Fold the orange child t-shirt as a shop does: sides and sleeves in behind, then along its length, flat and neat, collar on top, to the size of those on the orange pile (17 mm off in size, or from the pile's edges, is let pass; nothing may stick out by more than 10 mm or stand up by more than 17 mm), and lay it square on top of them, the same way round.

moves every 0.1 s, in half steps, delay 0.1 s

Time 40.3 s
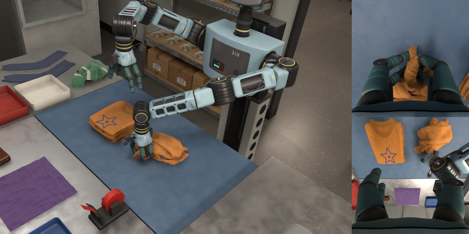C537 R462668521500600500571500429112t519434631i519566631m481566631r481434631e476626595 L480742498500600500438500579000t519510628i519494627m481491629r481509629e554667508

R497500552 L527436497
R498500553 L529434498500506500500
R500500552 L531432497502510499500
R502502551 L535434495502514499500
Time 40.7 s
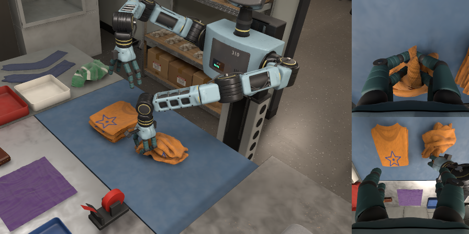C537 R461668529500600500571500429112t519434631i519566631m481566631r481434631e473626603 L484732497500600499439500580000t519510628i519494627m481491629r481509629e558656498

R503504550 L536434494502516499500
R506506551 L539436494502516499500
R508508550 L539438494500516500500
R508510547 L539438494500516500500
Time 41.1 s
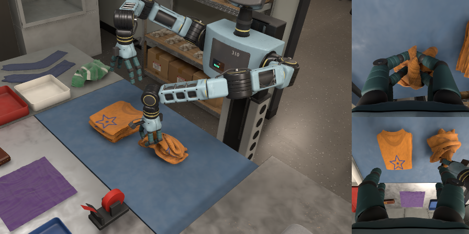C537 R461669538500600500571500429112t519434631i519566631m481566631r481434631e471627612 L489721496500600500447500585000t519510628i519494627m481491629r481509629e563647491

R509510544 L537438495502516499500
R510510541 L536438496502516499500
R511508540t500502500i500498500m500498500r500502500 L536438496501516497500
R512508537t500508503i500488504m500488504r500512504 L534438497500518500500
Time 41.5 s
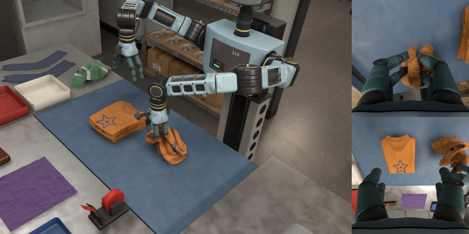C537 R462671545500600500571500429112t519434631i519566631m481566631r481434631e470629620 L495711495499600500455500589000t519510628i519494627m481491629r481509629e569640486

R514510536t500504500i500496500m500496500r500504500 L533438500499518498500
R513510535t500504499i500497499m500497499r500503499 L532438501502520499500
R513510532 L532438501502520499500e525468494
R511510533t500503499i500498499m500498499r500502499 L532440501502522499500
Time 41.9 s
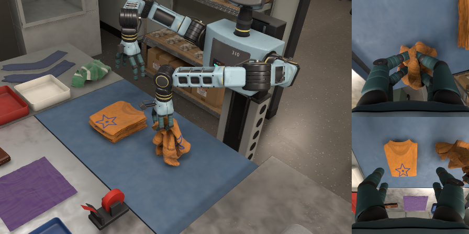C537 R464673551500600500571500429104t519440631i519560632m481560632r481440632e470631626 L500701495499600500464500593000t519510628i519494627m481491629r481509629e575634483

R513510532t500505500i500496500m500496500r500504500 L532440501499522498500
R513510532t500505500i500495500m500495500r500505500 L530440502499522498500
R514510529t500505500i500496500m500496500r500504500 L528440503500522500500
R514512529t500505500i500496500m500496500r500504500 L530440502502520499500
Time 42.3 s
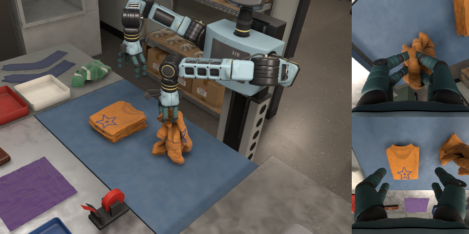C537 R465675556500600500571500429095t519445631i519556631m481556631r481444631e470633631 L505691496500600500476500597000t519510628i519494627m481491629r481509629e580629482

R514512529t500505500i500496500m500496500r500504500 L530440502502522499500
R514512526t500505500i500496500m500496500r500504500 L528440503500522500500
R515512524t500505500i500491500m500491500r500509500 L527442504500522500500
R516510521t500505500i500496500m500496500r500504500 L525446506500520500500
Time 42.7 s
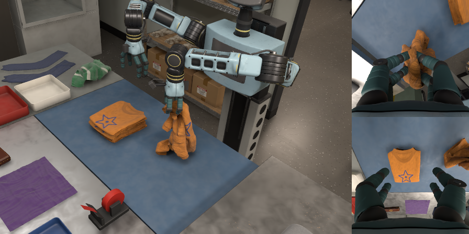C537 R467677561500600500571500429084t519451631i519552631m481552631r481448631e471636636 L509681496499600500489500599000t519510628i519494627m481491629r481509629e584625481

R515510519t500505500i500496500m500496500r500504500 L522452505499516498500
R511508514t500504500i500496500m500496500r500504500 L519462504499514498500
R509506511 L514472503500510500500
Ri500496500m500496500r500504500 L510482501
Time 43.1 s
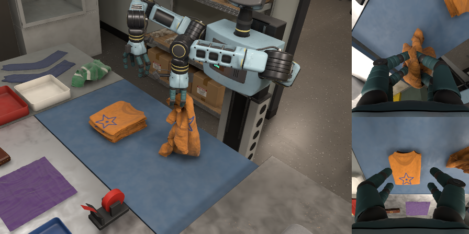C537 R469679564500600500571500429073t519456631i519546631m481546631r481454631e471637639 L512673497500600500498500600000t519510628i519494627m481491629r481509629e587623481

Rt500507500i500492500m500492500r500508500
Rt500501500i500498500m500498500r500502500
Rt500499500
hold
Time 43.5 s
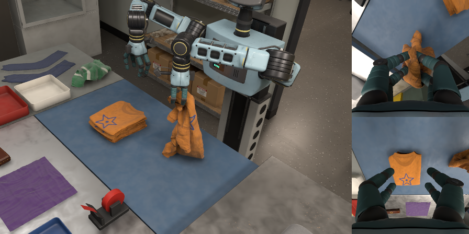C537 R469679564500600500571500429065t519460631i519541631m481541631r481459631e471638640 L513672497499600500500500600000t519510628i519494627m481491629r481509629e588622481

hold
hold
hold
R506498501 L503500501
hold
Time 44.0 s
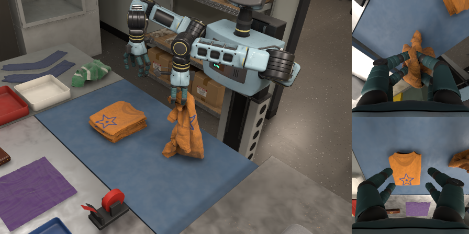C537 R469679564500600500571500429069t519457631i519542631m481542631r481458631e471638640 L513672497499600500500500600000t519510628i519494627m481491629r481509629e588622481

hold
R504498500 L503500501
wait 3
R503496501e502490499 L503496501e495494503
R503488501e502482499 L503488501e496486505
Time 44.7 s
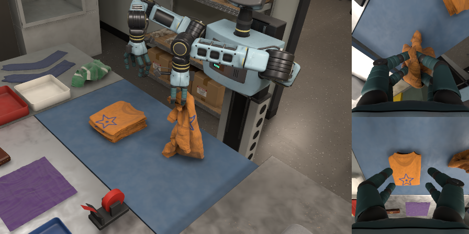C537 R470679564500600500571500429069t519457631i519542631m481542631r481458631e471638640 L513672497499600500500500600000t519510628i519494627m481491629r481509629e588622481

R503476501e502472499 L503476501e497474502
R503462501e499462498 L504464500e497464502
R504450500e499454498 L504450500e496454500
R504438500e501446497 L504440500e497448502
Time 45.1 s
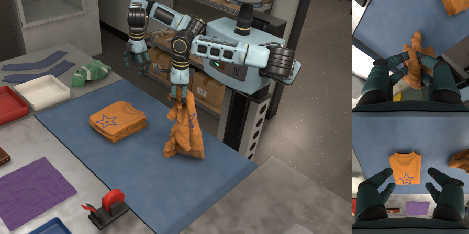C537 R469676564500600500571500429069t519457631i519542631m481542631r481458631e472634640 L512669497499600500500500600000t519510628i519494627m481491629r481509629e588618481

R504436500e501444497 L503436501e495448503
R503440501e501446497 L503440501e495450503
R503448501e499450498 L503448501e496452500
R503448501e499450498 L504448500e496450500
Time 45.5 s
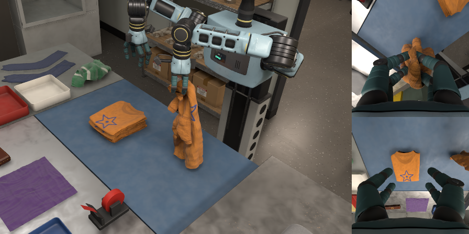C537 R470666564500600500571500429069t519457631i519542631m481542631r481458631e472625640 L512659497499600500500500600000t519510628i519494627m481491629r481509629e588610482

R503450501e499450498 L504450500e496450500
R503448501e499448498 L504448500e496450500
R504448500e499448498 L503448501e496450500
R504446500e499446498 L503446501e496450500
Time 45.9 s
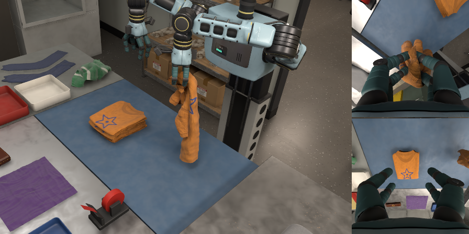C537 R470658564500600500571500429069t519457631i519542631m481542631r481458631e472617640 L512651497500600500500500600000t519510628i519494627m481491629r481509629e588601482

R504448500e499448498 L503448501e496450500
R503446501e499448498 L504448500e496450500
R503446501e499448498 L506446501e496450500
R503446501e499448498 L506446501e497448502
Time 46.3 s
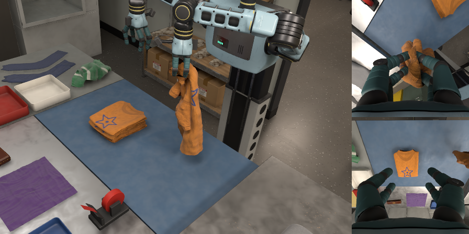C537 R470649564500600500571500429069t519457631i519542631m481542631r481458631e472608640 L512642497499600500500500600000t519510628i519494627m481491629r481509629e588593482

R503448501e499448498 L504446502e497450502
R506450501e499450498 L503450501e496452500
R504450500e499448498 L503450501e496452500
R504450500e499448498 L504450500e496452500
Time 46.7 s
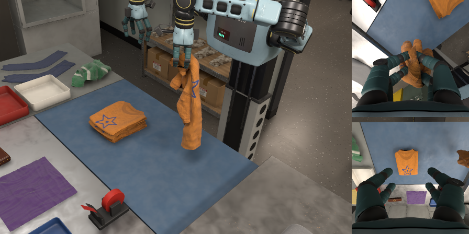C537 R470640564500600500571500429069t519457631i519542631m481542631r481458631e472600640 L512633497499600500500500600000t519510628i519494627m481491629r481509629e588584482

R503450501e499450498 L504450500e496452500
R503454501e499452498 L504454500e496452500
R503460501e497454499 L504462500e496454498
R503472501e499464498 L504474500e496468498
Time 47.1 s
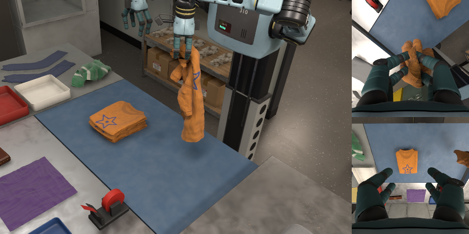C537 R470632564500600500571500429069t519457631i519542631m481542631r481458631e472591640 L512625497499600500500500600000t519510628i519494627m481491629r481509629e588576482

hold
hold
R504498500
hold
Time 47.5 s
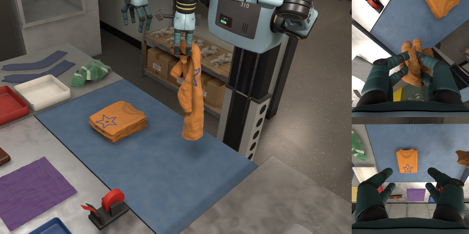C537 R469629565500600500571500429069t519457631i519542631m481542631r481458631e472587640 L512622497499600500500500600000t519510628i519494627m481491629r481509629e588572481

hold
hold
hold
hold
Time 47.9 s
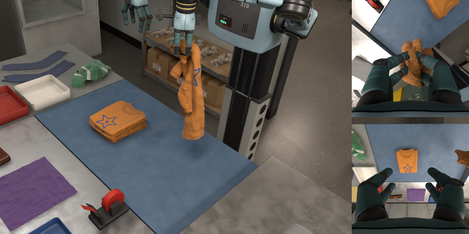C537 R470629564500600500571500429069t519457631i519542631m481542631r481458631e472587640 L512622497499600500500500600000t519510628i519494627m481491629r481509629e588572481

hold
hold
hold
hold
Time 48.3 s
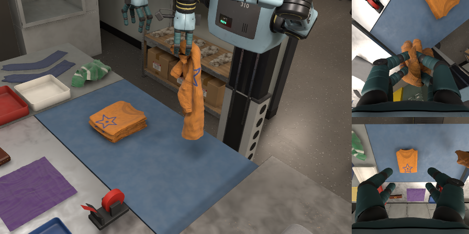C537 R470629564500600500571500429069t519457631i519542631m481542631r481458631e472587640 L512622497499600500500500600000t519510628i519494627m481491629r481509629e588572481

hold
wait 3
R503500498499504498500 L504498500500504500500
R506502494498508494500
R508504490499514487500 L506498498500508500500
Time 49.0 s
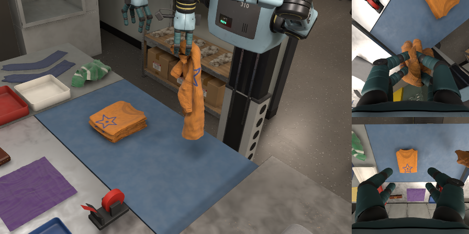C537 R470629564501600500570499429069t519457631i519542631m481542631r481458631e472587640 L512622497499600500500500600000t519510628i519494627m481491629r481509629e588572481

R510506486498518482500 L507498500500510500500
R511510484498524478500 L509498499500514500500
R513512480498528475500 L508498497500516500500
R513514480496530472500 L510498496500516500500
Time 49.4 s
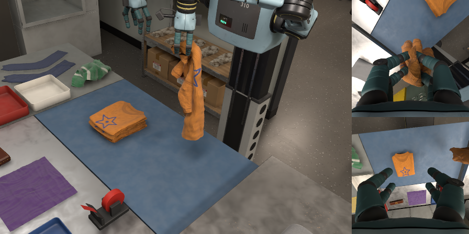C537 R471631562511599498561492421069t519457631i519542631m481542631r481458631e471587639 L513622497500600500506500600000t519510628i519494627m481491629r481509629e588572481

R514512477496530472500 L510498496499518498500
R515514479496530472500 L510498496499518498500
R513512480496530472500 L510498496500518500500
R513514480496530472500 L510500496500516500500
